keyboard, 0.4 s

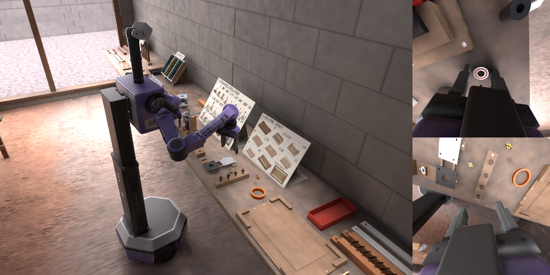R 118 878 1332, 0 100 0, 85 0 -53, 64. L -245 1117 1996, 0 100 0, -100 0 5, 48. Base. Camera 1131, 0 52 85, 100 1 0

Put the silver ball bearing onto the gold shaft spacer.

L> x27
